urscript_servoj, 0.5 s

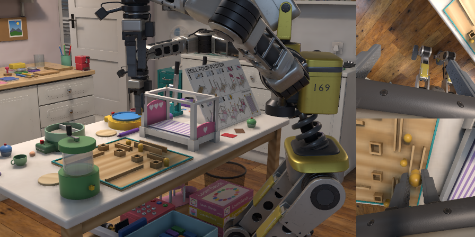R joints 96 38 -101 80 -84 83 52, 525 -217 157, 0 0 -100, -19 -98 0, 20. L joints 140 48 -117 88 -58 103 -144, 427 283 400, 0 0 -100, 0 -100 0, 110. Torso joints 340. Base. Camera 199 1369 580, 11 -96 -27, -99 -11 0
servoj([1.6764, 0.6653, -1.7666, 1.3954, -1.4674, 1.4538, 0.9064]) # right
rq_move(210) # right
servoj([2.4516, 0.8398, -2.0477, 1.5403, -1.0197, 1.8059, -2.5145]) # left
rq_move(0) # left
set_torso([0.340])
set_base([0.000, 0.000, 0.0000])

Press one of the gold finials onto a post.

servoj([1.7921, 0.9074, -1.7279, 1.4466, -1.4388, 1.6070, 0.7207]) # right
rq_move(255) # right
set_base([0.000, 0.000, -0.0002])
